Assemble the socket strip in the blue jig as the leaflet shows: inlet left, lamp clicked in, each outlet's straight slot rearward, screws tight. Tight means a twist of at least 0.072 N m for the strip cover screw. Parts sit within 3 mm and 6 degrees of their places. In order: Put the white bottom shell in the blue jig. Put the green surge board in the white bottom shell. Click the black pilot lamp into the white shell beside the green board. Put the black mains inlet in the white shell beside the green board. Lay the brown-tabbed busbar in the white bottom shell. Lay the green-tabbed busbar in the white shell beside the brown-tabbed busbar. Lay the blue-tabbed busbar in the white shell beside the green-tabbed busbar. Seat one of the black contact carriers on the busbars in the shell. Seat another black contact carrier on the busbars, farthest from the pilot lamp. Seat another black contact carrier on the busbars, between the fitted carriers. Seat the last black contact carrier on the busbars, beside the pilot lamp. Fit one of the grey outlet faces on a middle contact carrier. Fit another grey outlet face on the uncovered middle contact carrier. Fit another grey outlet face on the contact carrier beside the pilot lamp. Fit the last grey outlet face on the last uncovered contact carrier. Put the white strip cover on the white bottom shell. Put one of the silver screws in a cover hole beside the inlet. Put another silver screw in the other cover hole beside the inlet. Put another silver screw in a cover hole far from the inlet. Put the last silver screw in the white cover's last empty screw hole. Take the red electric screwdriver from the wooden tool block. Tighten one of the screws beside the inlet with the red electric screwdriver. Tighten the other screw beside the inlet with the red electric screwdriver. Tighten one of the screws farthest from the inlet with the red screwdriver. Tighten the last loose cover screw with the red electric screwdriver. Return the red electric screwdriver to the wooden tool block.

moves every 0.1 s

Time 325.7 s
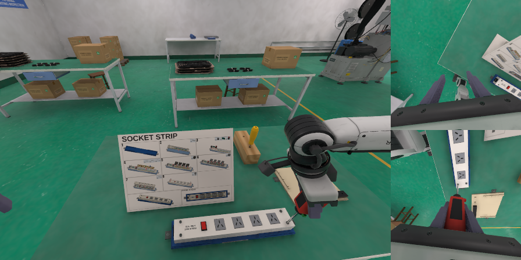C538 R582602299542590494515500599042e624525284 L402571276500600500571500571067e368532215

hold
hold
R501508500
hold
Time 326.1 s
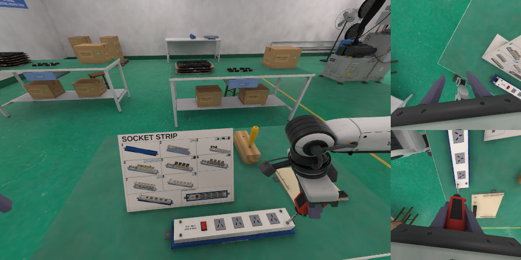C538 R582602299542591494515500599042e625525284 L402571276500600500571500571067e368532215

hold
hold
hold
hold
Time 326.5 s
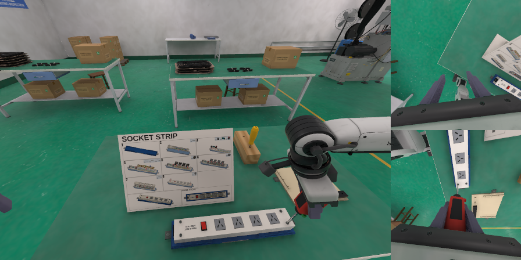C538 R582602299542591494515500599042e625525284 L402571276500600500571500571067e368532215

R500508500
hold
hold
hold
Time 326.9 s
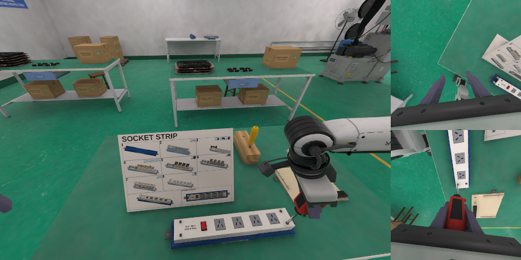C538 R582602299542591494515500599042e624525284 L402571276500600500571500571067e368532215

hold
hold
hold
hold
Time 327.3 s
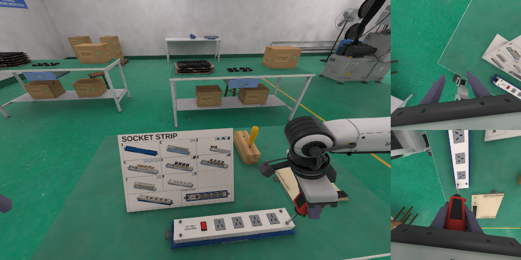C538 R582603299542591494515500599042e624525284 L402571276500600500571500571067e368532215

hold
hold
hold
hold
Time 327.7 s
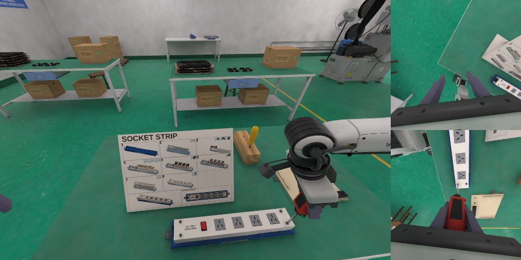C538 R582603299542590495513500599042e624525284 L402571276500600500571500571067e368532215

R501507499
hold
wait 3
R500505500
R500503499
